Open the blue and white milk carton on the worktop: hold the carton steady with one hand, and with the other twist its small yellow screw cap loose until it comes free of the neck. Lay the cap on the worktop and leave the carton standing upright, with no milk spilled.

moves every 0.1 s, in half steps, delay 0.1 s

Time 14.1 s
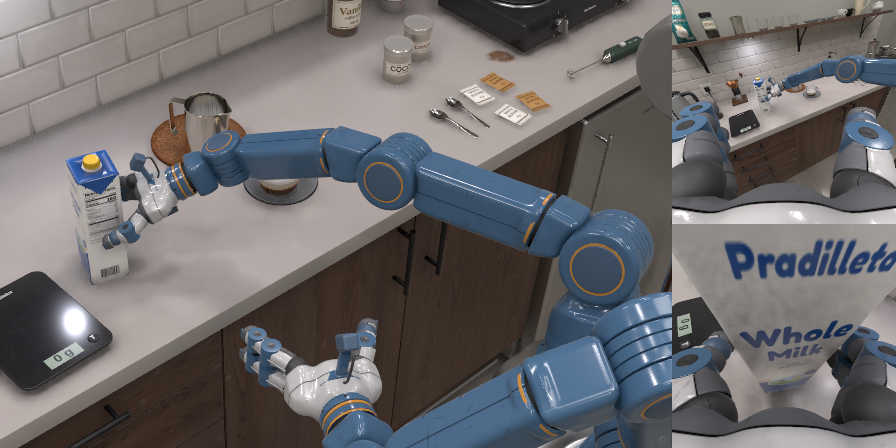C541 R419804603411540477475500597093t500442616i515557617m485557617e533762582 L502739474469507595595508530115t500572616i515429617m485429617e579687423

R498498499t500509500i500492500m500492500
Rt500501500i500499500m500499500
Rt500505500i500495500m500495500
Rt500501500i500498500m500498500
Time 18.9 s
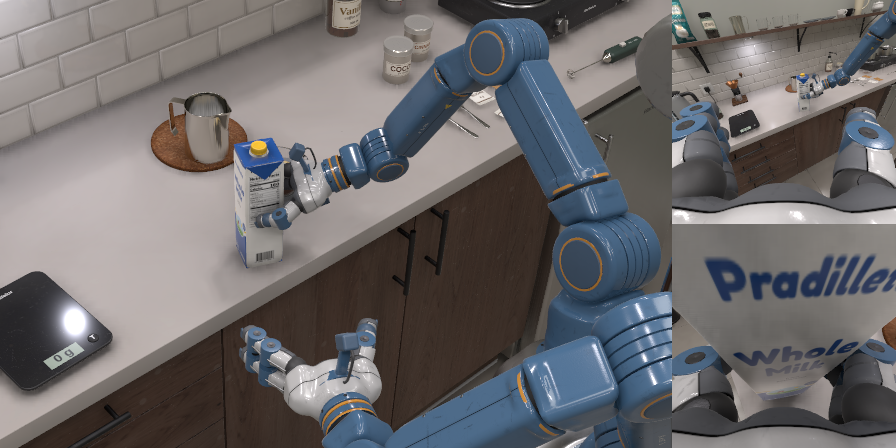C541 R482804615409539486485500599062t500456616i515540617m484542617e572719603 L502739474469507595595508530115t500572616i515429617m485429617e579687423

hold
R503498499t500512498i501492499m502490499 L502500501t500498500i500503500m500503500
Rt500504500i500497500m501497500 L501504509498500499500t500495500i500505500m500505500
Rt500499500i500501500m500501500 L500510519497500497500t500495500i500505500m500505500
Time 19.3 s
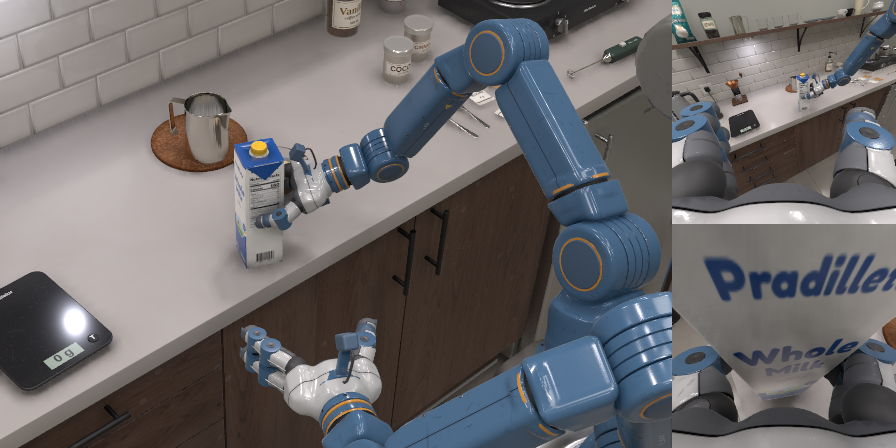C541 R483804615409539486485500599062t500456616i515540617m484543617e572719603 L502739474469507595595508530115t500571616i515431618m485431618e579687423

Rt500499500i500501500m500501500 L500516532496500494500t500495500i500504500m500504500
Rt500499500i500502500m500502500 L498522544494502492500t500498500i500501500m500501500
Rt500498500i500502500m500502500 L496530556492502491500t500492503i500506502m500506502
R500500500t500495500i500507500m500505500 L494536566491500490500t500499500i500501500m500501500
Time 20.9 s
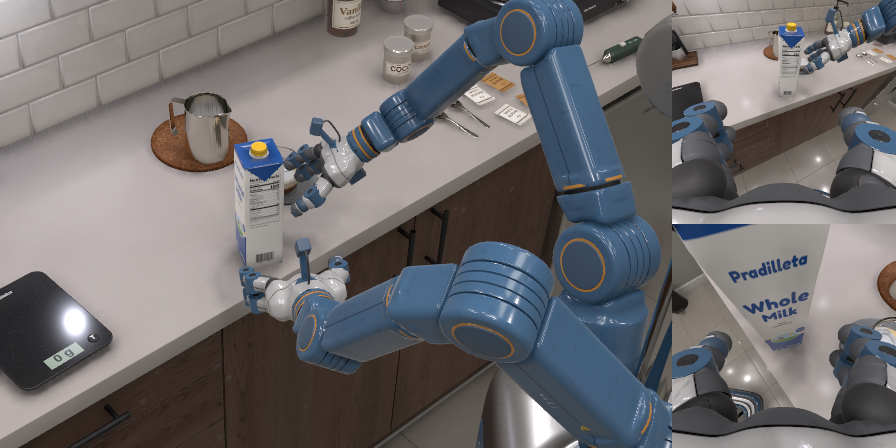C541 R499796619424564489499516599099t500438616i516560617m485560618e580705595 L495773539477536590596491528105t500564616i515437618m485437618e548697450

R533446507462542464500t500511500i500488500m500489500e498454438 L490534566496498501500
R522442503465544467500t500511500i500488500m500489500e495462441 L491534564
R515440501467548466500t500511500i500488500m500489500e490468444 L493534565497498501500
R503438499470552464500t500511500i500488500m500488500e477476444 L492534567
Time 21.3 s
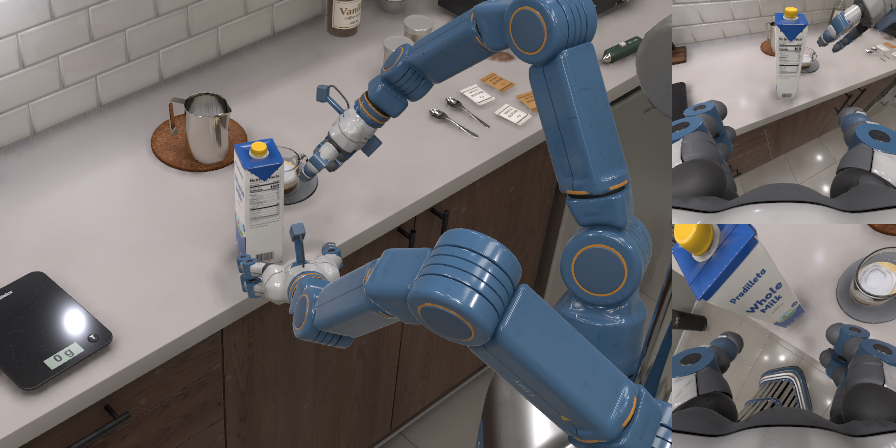C541 R506783620442581491543539582071t500452616i516545618m485546618e580693579 L493782556476539589595492529105t500564616i515437617m485437617e540706465

R487434495470556464500t500511500i500488500m500488500e461486442 L491536571497498503500
R471434492472560463500t500512500i500488500m500488500e443498443 L489540575
R454438486476566460500t500502499i500498499m500498499e420514443 L487542580499498504500
R438446483478572459500t500506499i500495499m500495499 L487542582500496506500
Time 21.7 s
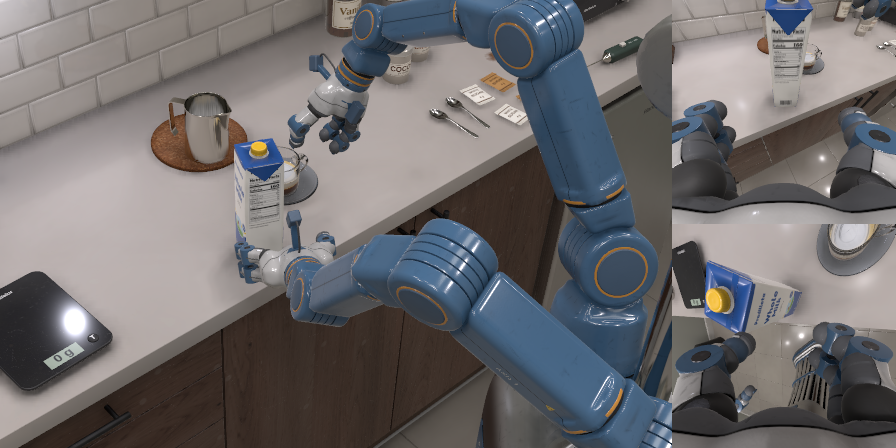C541 R503770619460592494578537550050t500462616i516535618m485536618e573691570 L491790570475540588595494530105t500564616i515437617m485437617e537712476

R427458479483576458500i500497500m500496500 L486538578500496506500
R423474478488574462500i500497499m500497499 L487534568498498506500
R429490480495566466500t500508498i500493499m500493499 L488528555499498504500
R443500483497554472500t500502500i500498500m500498500e420592506 L489520545501498504500
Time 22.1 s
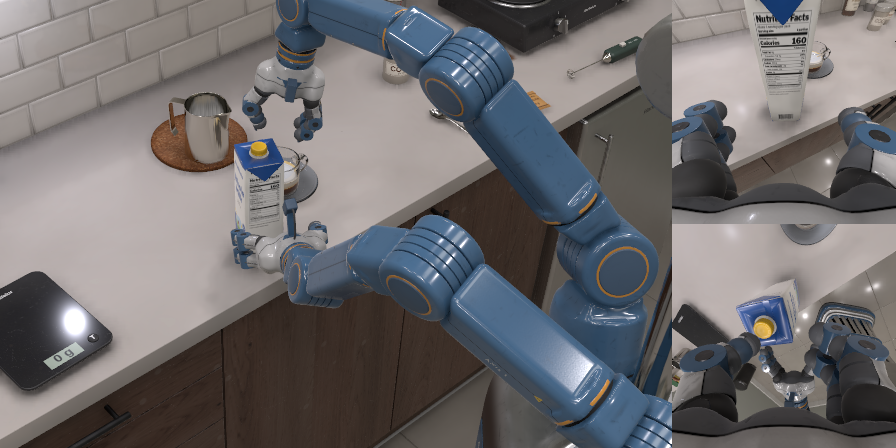C541 R487762616487599499599513496043t500466615i516532617m485532617e551702561 L489798587472540587595498532105t500564616i515437617m485437617e537724490

R456506485498540480500t500504499i500497499m500497499 L491512533
R472506488499526489500t500499501i500501501m500501501 L495508520
R489504494 L499502508
R499500497501502498500m500501501
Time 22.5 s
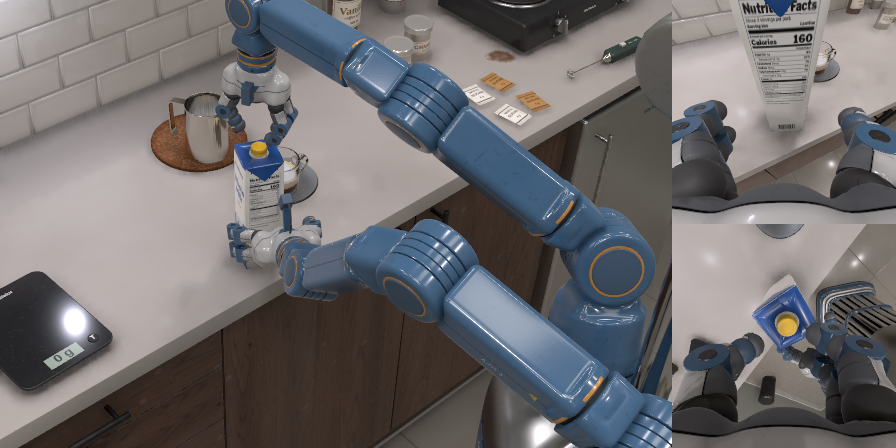C541 R479763613500600500595500469038t500469615i516529617m485530617e539718564 L487801593470539587595500532105t500564616i515437617m485437617e537730496

hold
hold
L498504512t500496500i500504500m500504500
R501500498 L495508526t500491500i500510500m500510500
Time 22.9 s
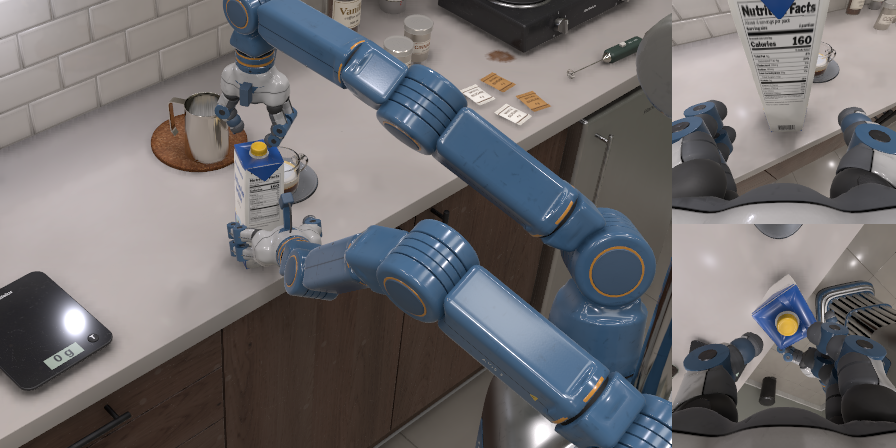C541 R479763613500600500595500469040t500468616i516530617m485531617e538719564 L487801593470539587595500532105t500564616i515437617m485437617e537730496

L493510538t500496500i500501500m500501500
L489508545500502500500t500494501i500505501m500505501
L486508548t500498500i500503500m500503500
L486506546t500497500
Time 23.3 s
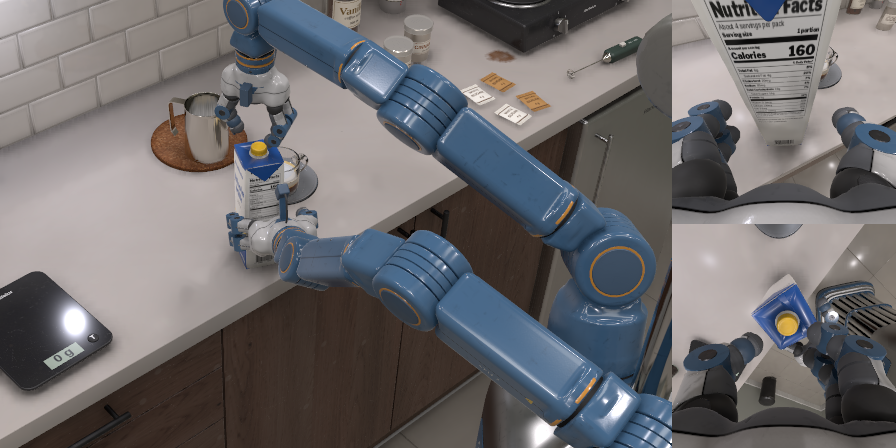C541 R479763613500600500595500469040t500468616i516530617m485531617e538719564 L484804603471539587595500531092t500557617i515443618m485443618e536741501

L489502539t500498499
L490500528t500497499i500504499m500504499
L495498515t500499500i500500499m500500499
Lt500495500i500505500m500505500
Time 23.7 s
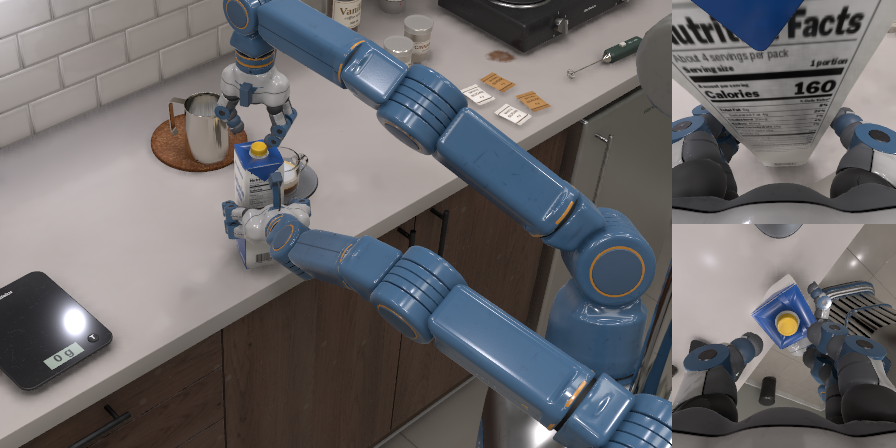C541 R479763613500600500595500469040t500468616i516530617m485531617e538719564 L482804610471539587595499531085t500555616i515447617m485447617e536749505

Lt500498500i500501500m500501500
Lt500497500i500504500m500504500
hold
Lt500494500i500508500m500508500
Lt500489500i500512500m500512500
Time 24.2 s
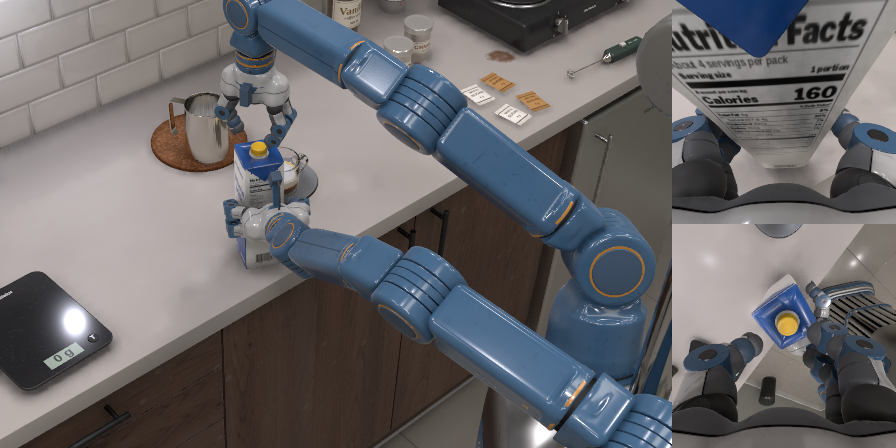C541 R479763613500600500595500469040t500468616i516530617m485531617e538719564 L482804610471539587595500532078t500551616i515451617m485451617e536749505

Lt500491500i500508500m500508500
Lt500496500i500503500m500504500
L502500501t500494499i500505500m500505500
Lt500490498i500509499m500509499
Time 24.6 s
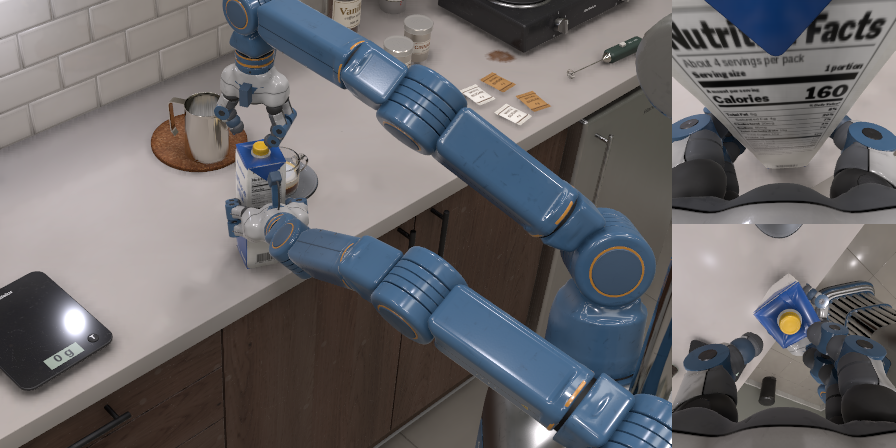C541 R479763613500600500595500469040t500468616i516530617m485531617e538719564 L482804610471539587595500532066t500544616i515456617m485456617e536749504

hold
L504506501498500495500t500486497i500514498m500514498
L504510499494500492500t500486497i500514497m500515497
L505512498494500492500
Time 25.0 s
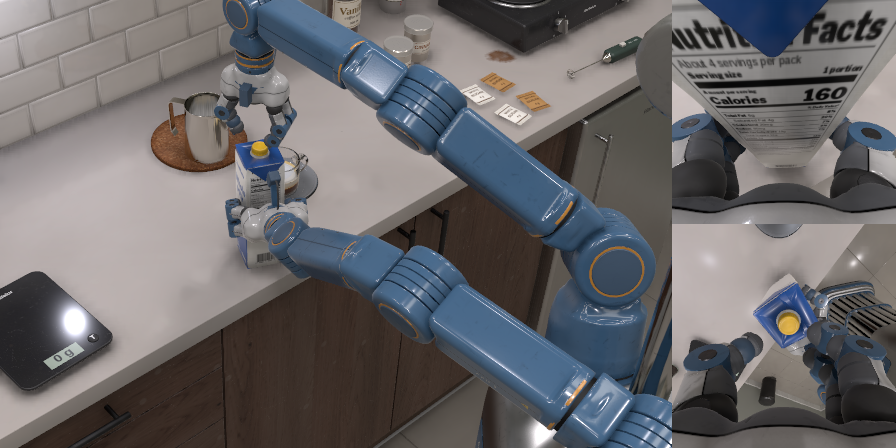C541 R479763613500600500595500469040t500468616i516530617m485531617e538719564 L482804610472541587595498532062t500542616i516458617m486457617e537749505

Lm498515497
L503510499i497513498
Li497512498m497514497
hold
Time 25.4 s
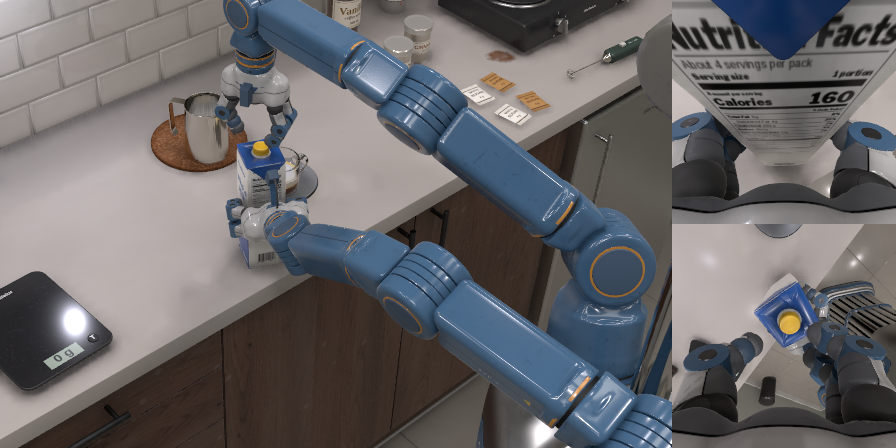C541 R479763613500600500595500469040t500468616i516530617m485531617e538719564 L482804610473542586595496532061t500542616i517459617m487458617e538749507

Lt500488498m496513498
R504508499 L499510496498500499500
R507516498 Li496511499m496512498
R507524498
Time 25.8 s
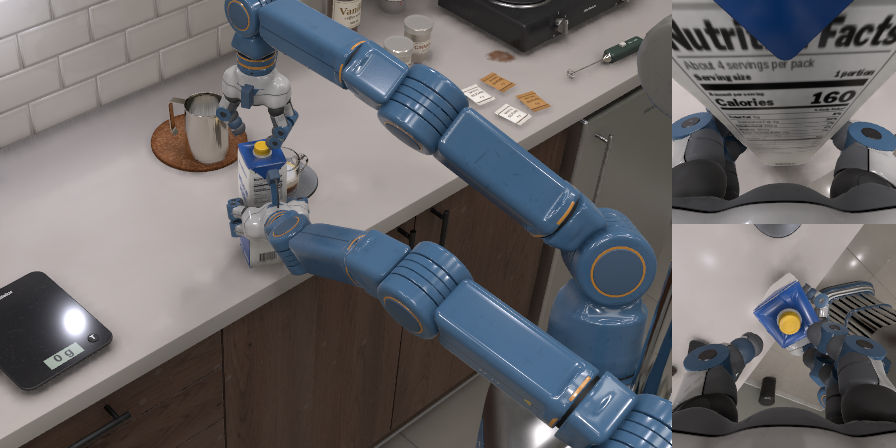C541 R480765613500600500595500469040t500468616i516530617m485531617e538718563 L482804610473542586595496531061t500543616i517460617m487459617e538749507

R507528498t500502500i500497500m500497500
R503526499t500508500i500491500m500491500 Lt500487497i497510498
R500522500t500512500i500488500m500488500
R498514499t500510500i500491500m500490500
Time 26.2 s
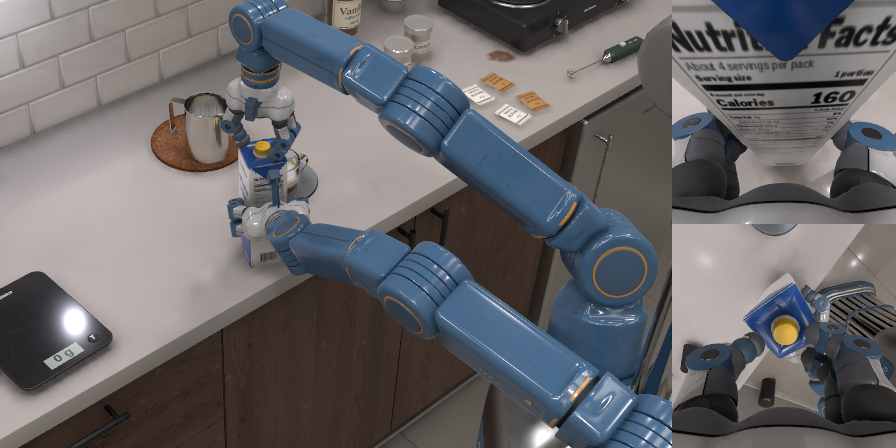C541 R481770612500600500595500469033t500471616i516527618m485527618e538717561 L483804610473542587595496531061t500543616i517460617m486459617e538748507

R497506501t500505498i500495498m500495498
R497504501t500509495i500491496m500491496
R497506501t500514491i500486492m500488493
R497508503
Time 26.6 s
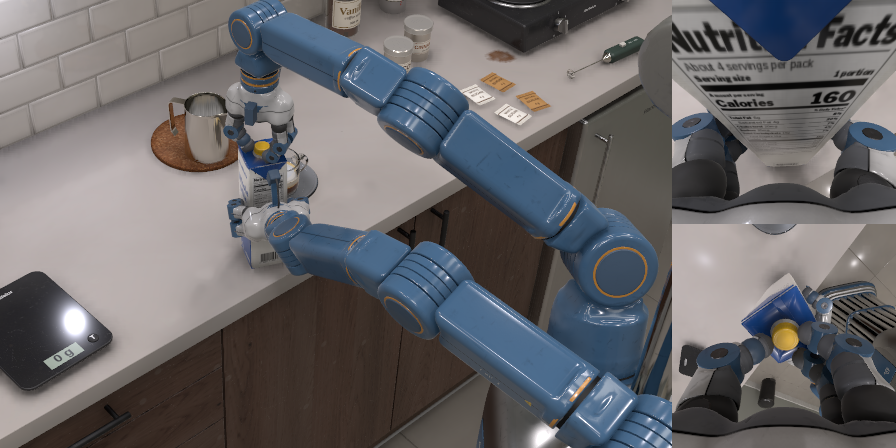C541 R481772612500600500595500469018t500479614i516522617m485518616e538718560 L483804610473542587595496531061t500543616i516460617m486459617e538748507

R497508503i499485492m500492495
R497508503t500512494i498483492m500495498
R497506501500496500500t500511494
R497506501499484502500m500499500
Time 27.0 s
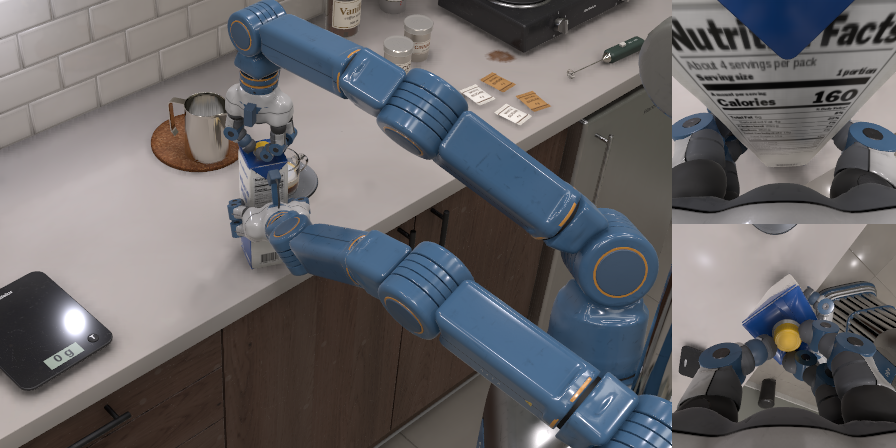C541 R481772612500600501595500469011t500482613i517522617m485509611e537718561 L483804610473543586595496531061t500544616i516460617m486459617e538748507

R497506501497470501500t500511494i497482491m500499500 Lt500485497i497510498
R499508502498460499500 Lm497512498
R499508502500454500500
R500506500500450500500
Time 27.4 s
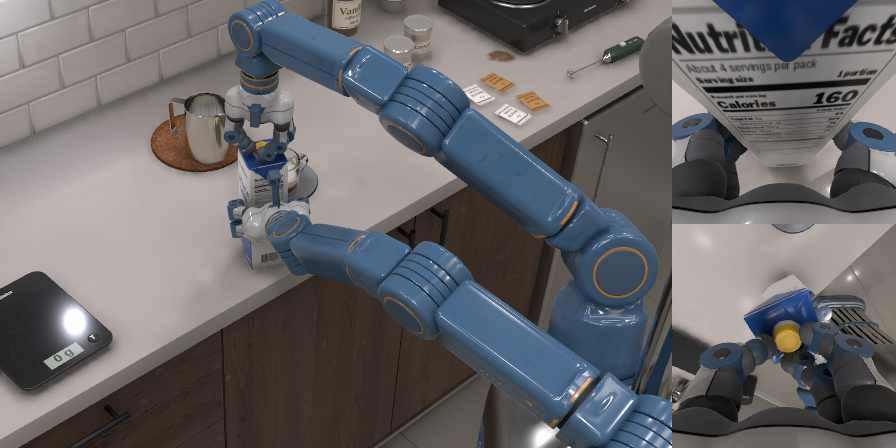C541 R481772612500600500600500492010t500482614i514523617m484507611e538717561 L483804610473543586595496532061t500544616i516460617m485460617e538748506

R500506500500444500500
R502506501498434499500t500511494i503480490
R503506499498424499500
R503506499499410502500t500510495i504481491m501501501
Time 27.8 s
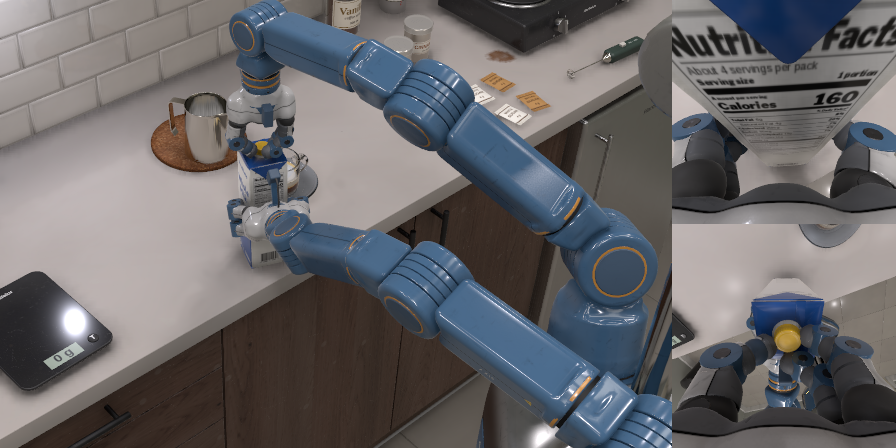C541 R481772612501600500593499536011t500482614i512523618m484507611e540716562 L482804610472543586595496532061t500544616i516460616m485460617e538748507

R502506501499396502500
R504504501498388499500e509492510
R502504505498386499500 L499512497
R502504507500388500500t500509496m500501501
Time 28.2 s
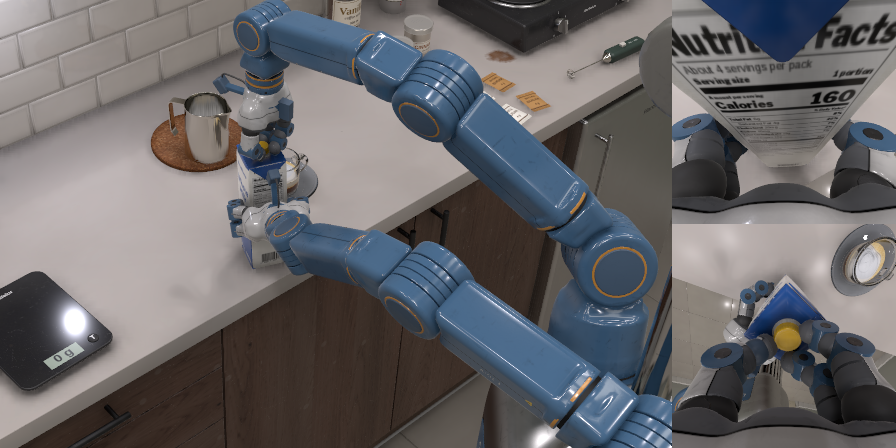C541 R483772612500600500532500595010t500482614i518522617m485508611e543713565 L483804610473542586595496532061t500544616i515460617m485460617e538748507

R502504507500388500500t500508496i498483492
R500502506498388499500t500507496i496484492m500502501
R497502508498388499500t500506497
R497502508500388500500i495484492m500502501
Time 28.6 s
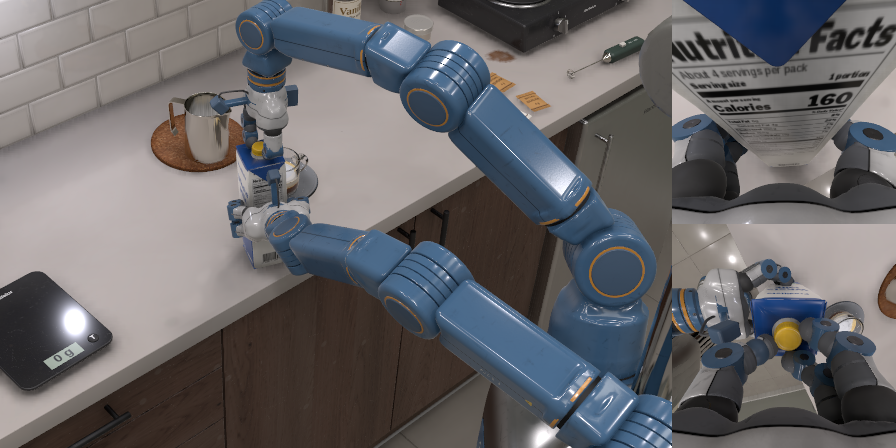C541 R483772614500600500451500587010t500483614i519522618m485509612e545711569 L483804610473542587595496531061t500543615i515460617m484460617e538748506

R498502506500388500500t500505498
R496502505500388500500
R494504504500390500500
R494504504501390498500
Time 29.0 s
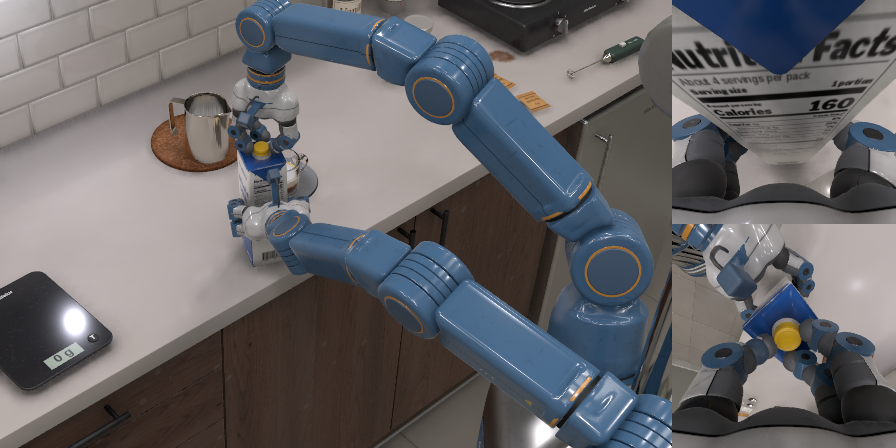C541 R483771615500600500402500522011t500482614i517522618m485510613e547712573 L483804610473542587595496531061t500543615i515460617m485460617e538748507

R494502504501388498500i496485493
R493504502500388500500
R491504501500390500500t500505498m500501501
R492502499500390500500e497510508
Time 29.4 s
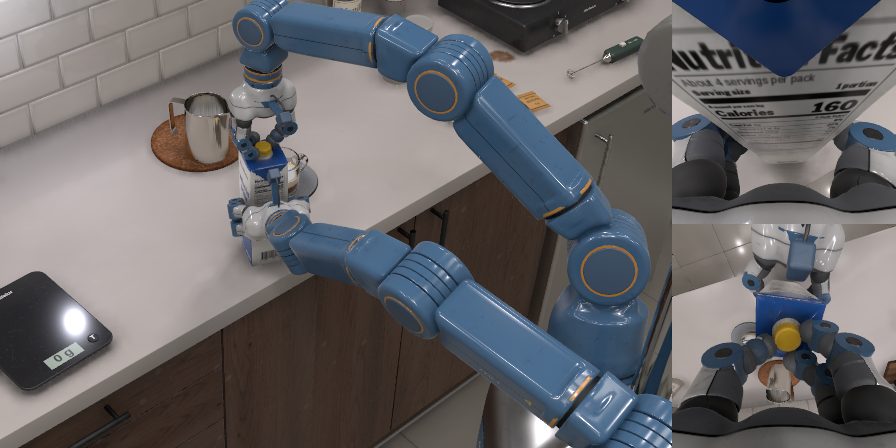C541 R482771615500600500413500451011t500482614i517523618m485510613e548713575 L483804610473542587595496531061t500543615i516460616m485460617e538749507

R494504500500388500500e498508506
R495504496500388500500
R495502496500390500500t500504498m500501500
R495504496501390498500i497485493
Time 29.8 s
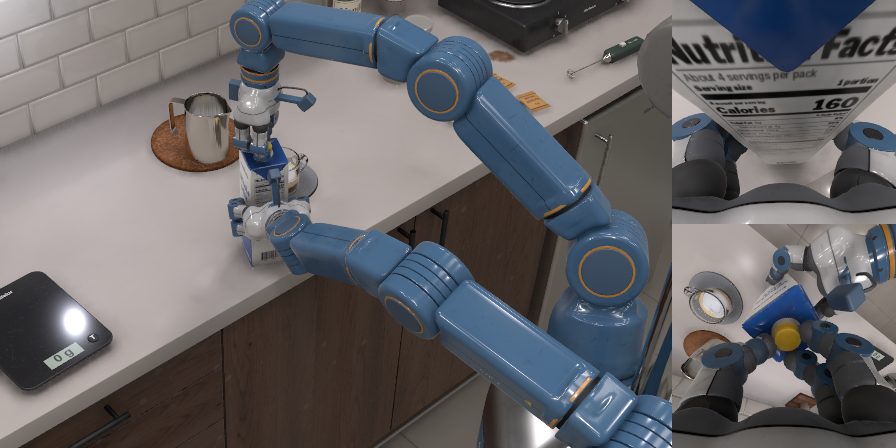C541 R480771615500600500489500401012t500482615i516522618m485511613e548715578 L483804610473542587595496531061t500543615i516460617m486460617e538749507

R497504497501392498500
R499502496500412500500i497486493
R499502497500438500500
R498496499500466500500
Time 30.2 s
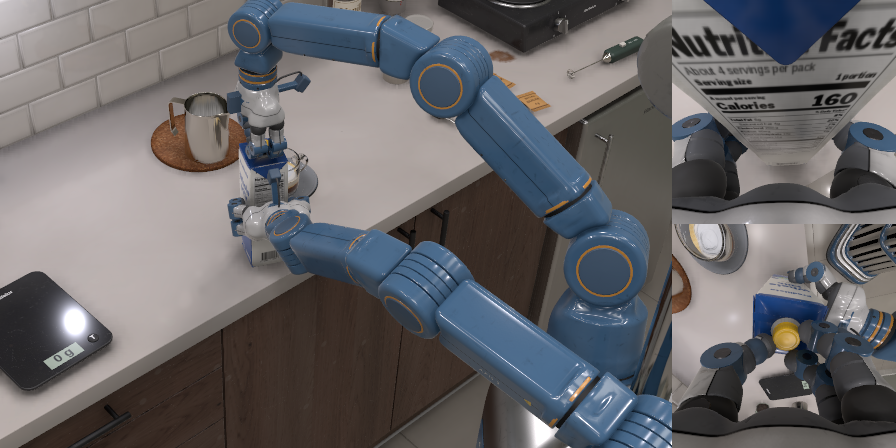C541 R480771614500600500548500412013t500481615i517522618m485511613e549715579 L483804611473542587595496531061t500543615i516460617m486460617e538749507

R500490500t500506497i496485492m500499500
R500484500t500505498i496486494m500501501
R500480500t500502499i496489495m500503502
R500484500t500501500i496491496m500504502
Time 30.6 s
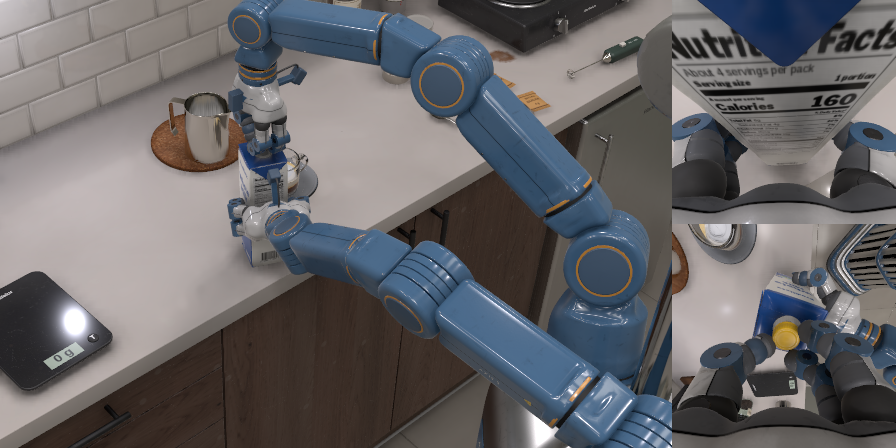C541 R480769614500600500556500417013t500480615i516521618m485511614e549715579 L483804610473542587595496531061t500543615i516460617m486460617e538748507

R500488500
Rt500503499i497492496
R498498499
hold
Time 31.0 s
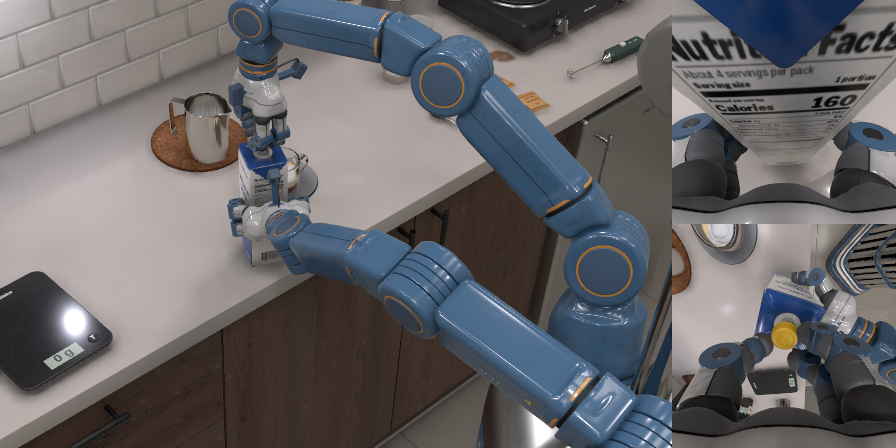C541 R480766614500600500556500417017t500478616i515521618m485515615e549715579 L483804610473542587595496531061t500543615i516460617m486460617e538749507

hold
hold
hold
hold
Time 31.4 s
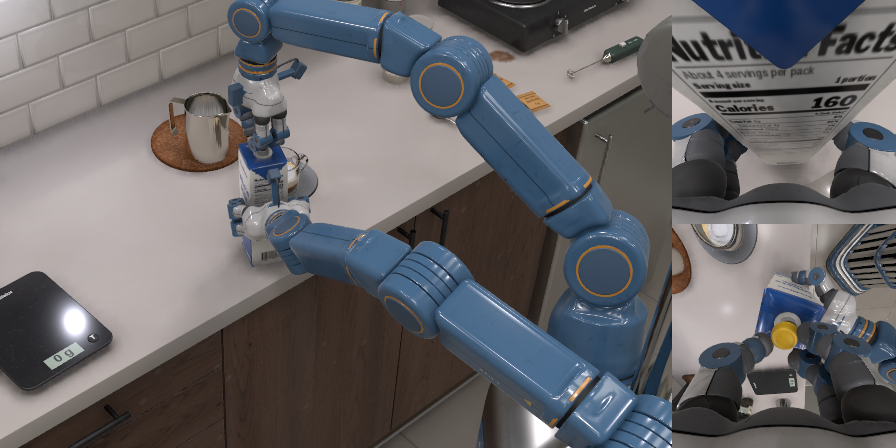C541 R480766614500600500556500417017t500478616i515521618m485515615e549715579 L483804610473542587595496531061t500543615i516460617m486460617e538749507

R497502501
hold
Li496510499m496511497
Ri499493497
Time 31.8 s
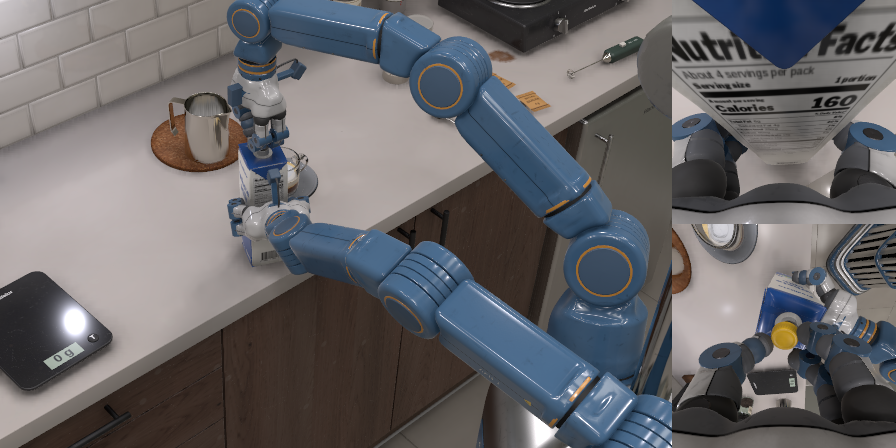C541 R480767614500600500556500417017t500478616i515521618m485515615e549715579 L483804610473542587595496531061t500543615i516460617m486460617e538749507

hold
R503496503500502500500 L496508494501500503500t500493499i498505499m498506499
R513488513500508500500 L495502496504500508500t500501500i501500500m501500500e477512473
R529486527500514500500 L495500496503498510500i501499500m501499500
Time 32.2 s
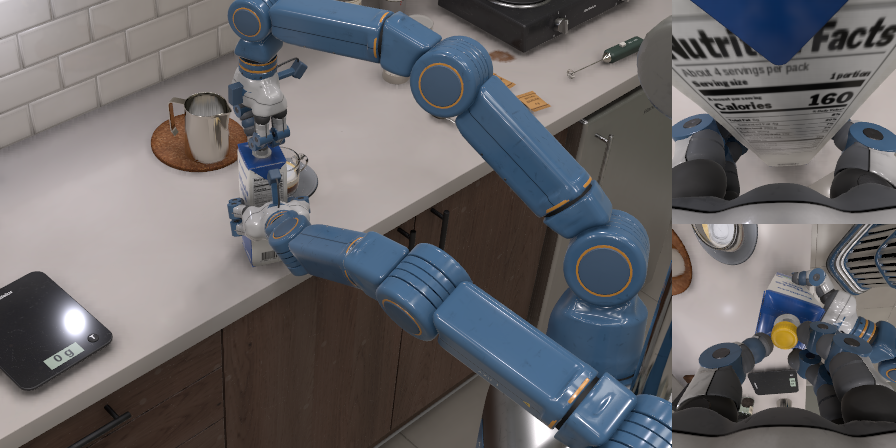C541 R480766614500600500555500416017t500478616i516521618m485515615e549715579 L483804611473541587595497531062t500544615i515460617m484460617e538749506

R545490543500522500500 L498498495t500501500i501499500m501498500
R561500557500528500500 Lt500501500i501498500m501497500
R574514568500532500500 Lt500501500i500497500m500497500
R577526571500536500500 L498500499t500507500i500490500m500490500
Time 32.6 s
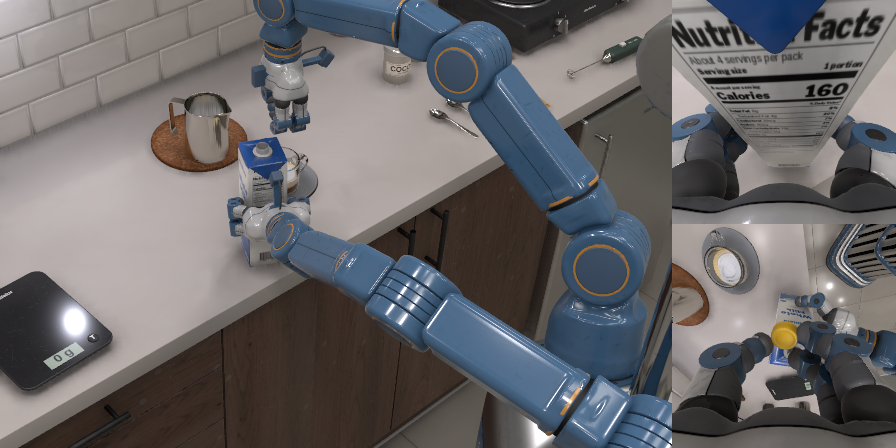C541 R491765625500600500539500408017t500478616i516521618m485515615e555711582 L482804610471539587595500532067t500547616i516458617m485458617e534750502

R575536570500538500500 Lt500514500i500486500m500486500
R574546569500536500500 L501500490t500517499i499484500m499484500
R570556566500536500500 L511498474t500513500
R564566560500538500500 L520496454500502500500t500505500
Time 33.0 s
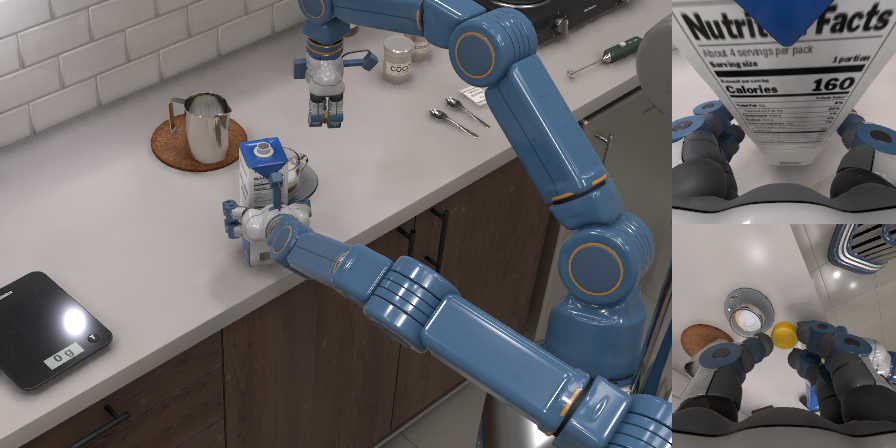C541 R508774641500600500512500401017t500478616i516521618m485515615e564708588 L482804608471539587595500532093t500560616i516445618m485445618e534750501

R560574554500538500500 L526492431i500496500
R552584547500536500500 L527486416t500498500
R541594540500536500500t500505497 L528480410e504418451
R532600530500536500500 L530476411t500499500e505424447
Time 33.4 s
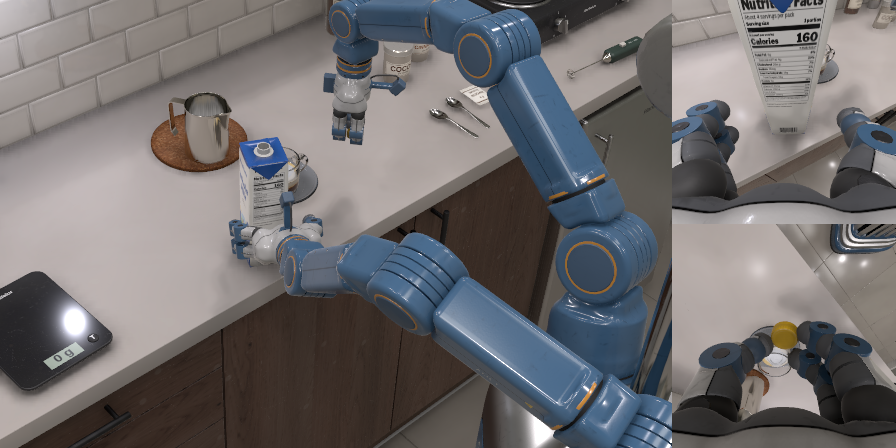C541 R520792652500600500483500401017t500478616i516521618m485515615e566712594 L488802593471539588595500531100t500563616i515440617m485440618e534734495

R521604518500538500500t500506497i498492497m500499500 L530470411e509428444
R513600511502532501500t500507497i498490496m500498499 L530464411e512432441
R509590505502520501500t500509496i498489495m500496498 L530460413e516436436
R504570501502510501500t500510496i498487494m500496498 L528460425e516446440
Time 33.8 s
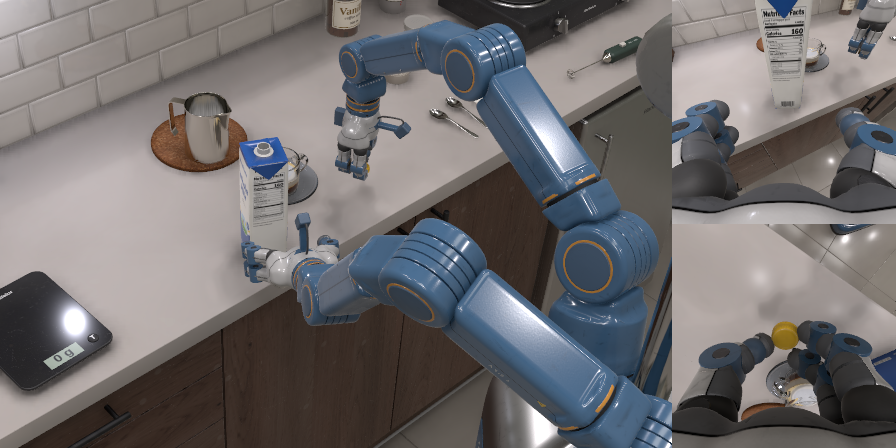C541 R524815656500600500459500409015t500479615i516521618m485514615e563722600 L494795573471539587595500531100t500562616i515439617m485440618e536718482

R502548501t500510495i497486493m500496498 L523468445e516458455
R499532502500500500500t500507497i497487494m500499500 L515478467e510474472
R498526499t500502499i496491496m500503502 Le505490487
R498520499t500501499i496492496m500505502
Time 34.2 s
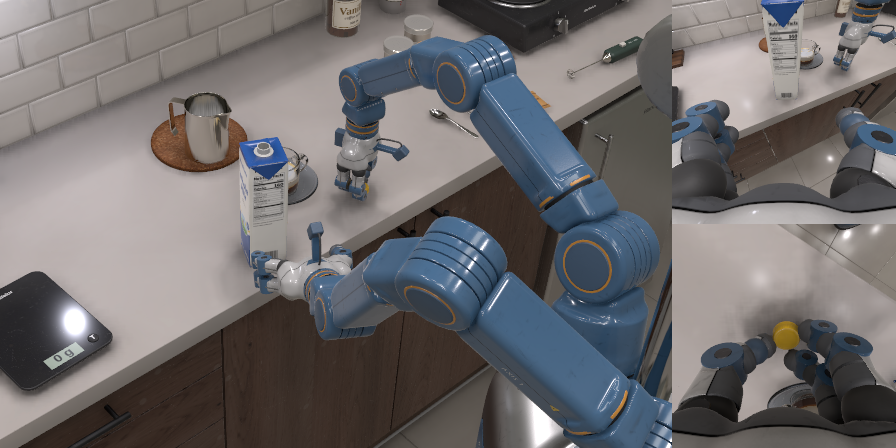C541 R524825656500600500456500410012t500481615i517522618m485511614e561728602 L498789562471539588595500531100t500562616i515439617m485440618e539709473

R500514500t500501500 L500500500
R502506501m500503501
R503502499t500503499
Rt500505498i497491496m500499500
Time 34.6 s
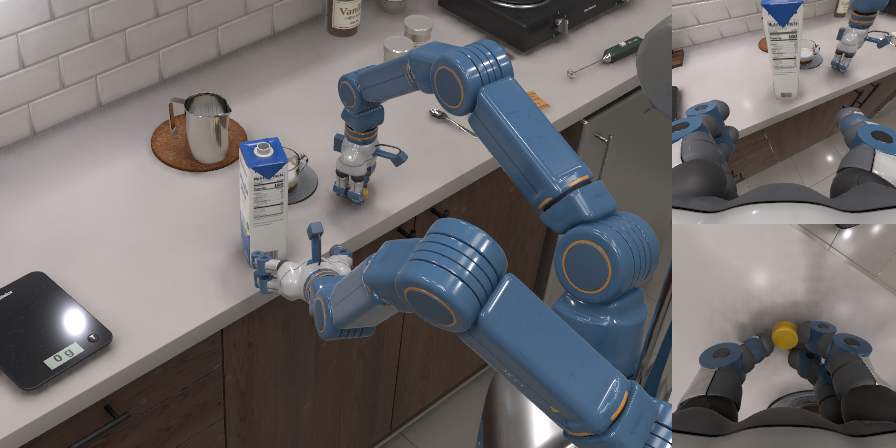C541 R524827656500600500456500410016t500479616i516521618m485515615e560730603 L498789562471539588595500531100t500562616i515439617m485440618e539709472

Rt500506497
Rt500507497i497490496m500497499
Rt500503499i499495498m500499500 L500500500500498500500
Rt500499500i500499500m500501500
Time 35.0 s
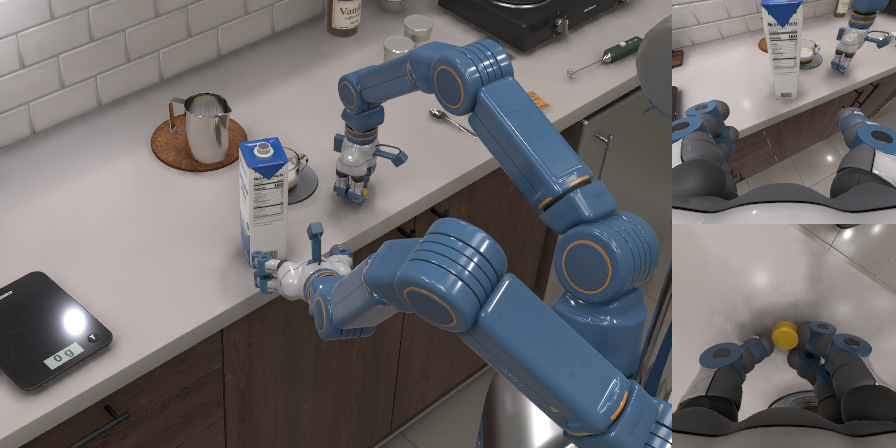C541 R524827656500600500456500410015t500479616i516521618m485514615e560730603 L498789562471539587595500531100t500562616i515439617m485440618e539709472

Ri500501500m500503500
Rt500498500i500502500m500504500
Rt500498500i500503500m500504501
Rt500497500i500504500m500504501
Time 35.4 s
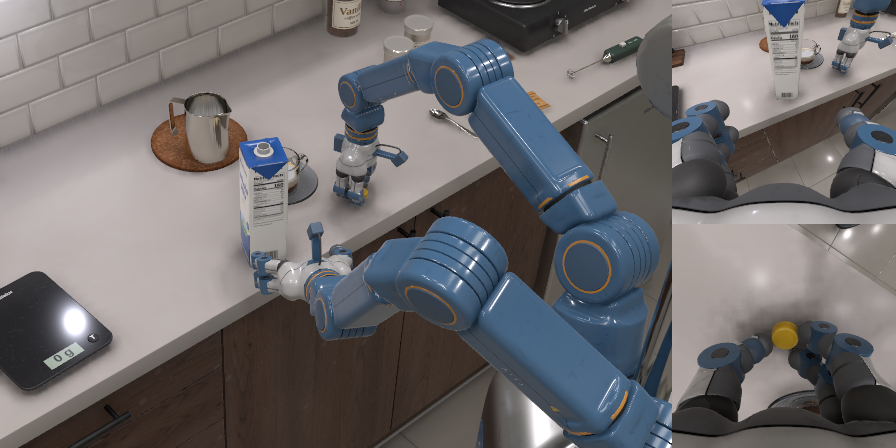C541 R524827656500600500456500410018t500478616i516522618m485516615e560730603 L498789562471539587595500532100t500562616i515439617m485440618e539709472

Rt500494500i499506500m500507501 L502498501
Rt500493500m500507501
Rt500493500m500507501
Ri499504499
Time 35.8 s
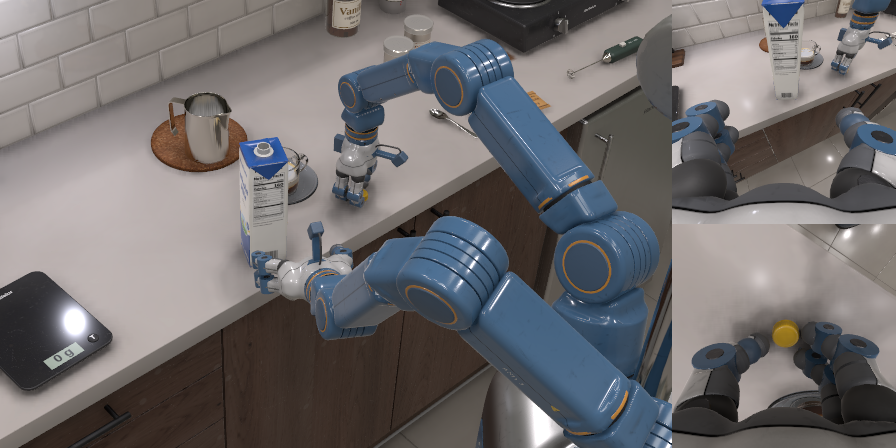C541 R524827656500600500456500410029t500473615i515526617m485523616e560730603 L498789562471539587595500532100t500562616i515439617m485440618e539709472

R500496500t500491500i500508499m500508501
R500488500t500485500i500514499m500512501
R501472498499504502500t500483500i500515500m500516500
R501458496498512506500t500484500i500516501m500519500
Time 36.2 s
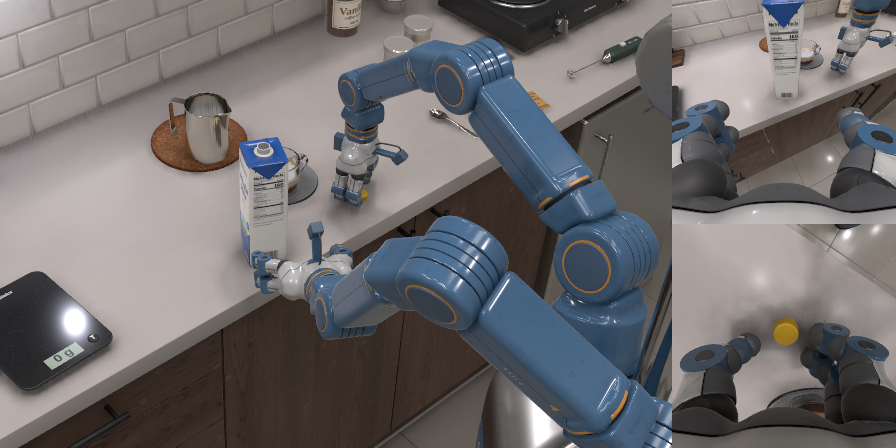C541 R524826656500600500456500410046t500463616i515534617m485530617e561730602 L498789563471539587595500532100t500562616i515439617m485440618e539709472

R499448491493534514500t500484500i500517501m500520500e520460490
R499440485485562526500t500483500i500519500m500521500e535448491
R498438476476578534500t500483500i500518500m500518500
R496440467469582534500m500514499
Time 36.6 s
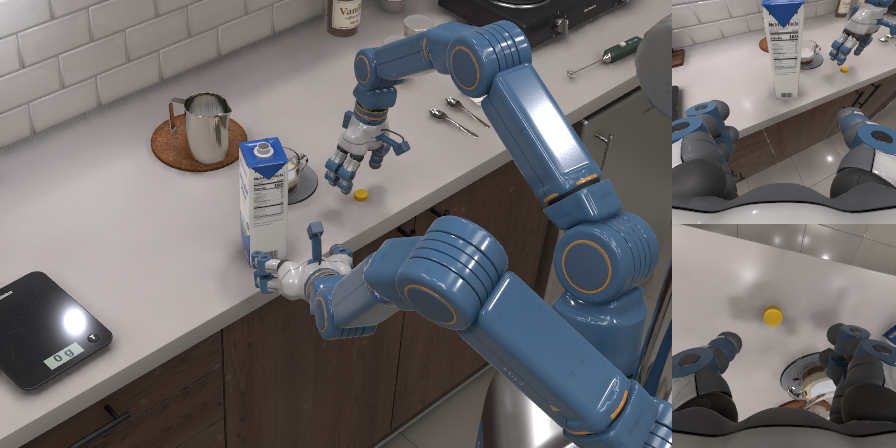C541 R524814653484599495430485431084t500445616i515552618m485552618e566721601 L498789563471539587595500532100t500562616i515439617m485440618e539709472

R493446459462580531500m500509499
R489452452456578529500 L500500500
R484462448450576527500
R481470445445572526500
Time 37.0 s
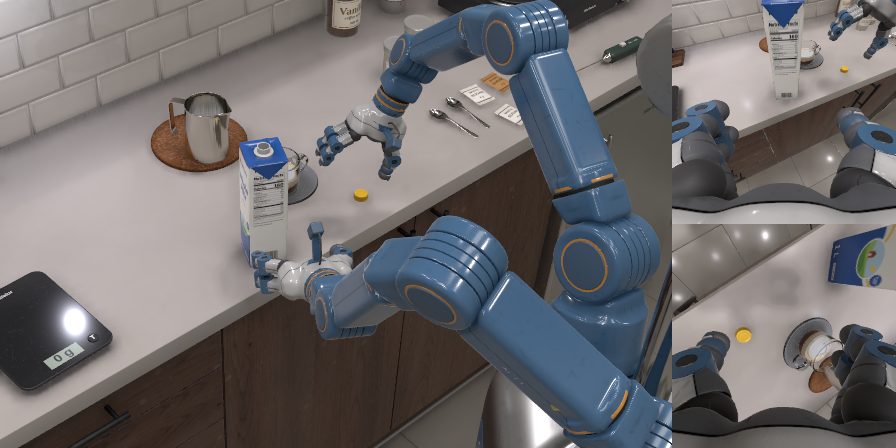C541 R522803644455588485412454492103t500436616i515562618m485562617e577710598 L498789563471539587595500532100t500562616i515439617m485440618e539709472

R475478443439568524500
R469486441435564522500
R462494445430560520500i500501500
R458500450426554519500
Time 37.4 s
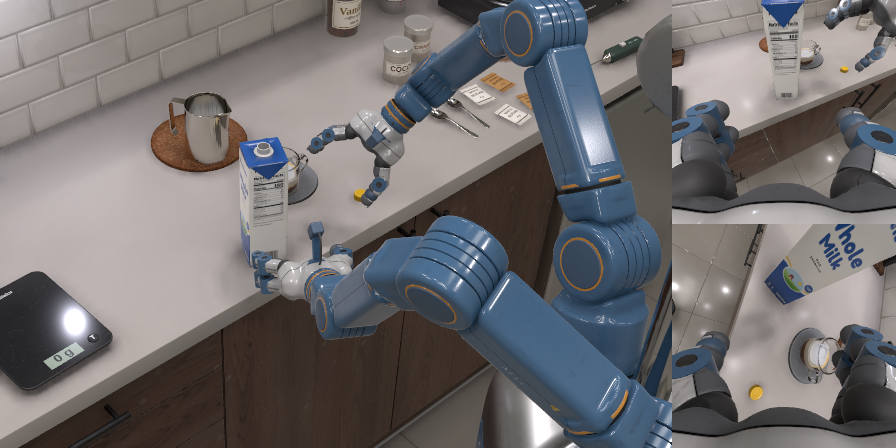C541 R516799631431569477433452557104t500436616i515562618m485563617e583706598 L498789563471539587595500532100t500562616i515439617m485440618e539709473

R455506457428546518500
R456510468433538515500
R463508477446528511500
R475506485461518508500
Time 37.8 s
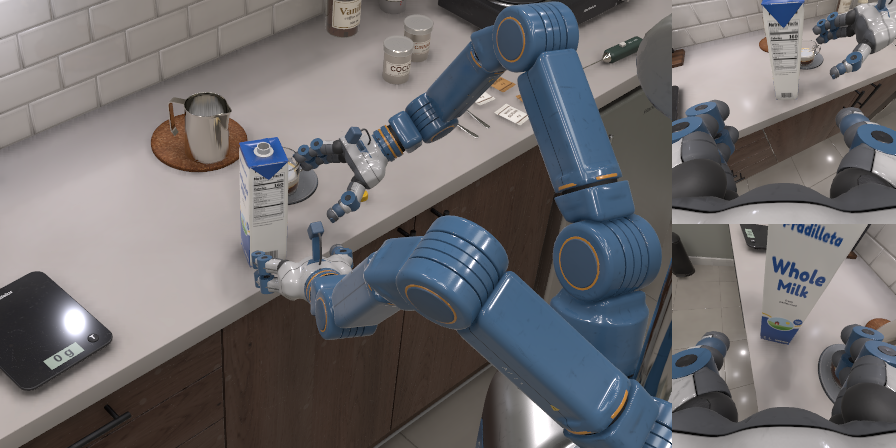C541 R506800623416546472463487592105t500436616i515563618m485563617e581712602 L498789563471539587595500532100t500562616i515439617m485440618e539709473

R486504493477510505500
R494502498490502503500
hold
R500498500
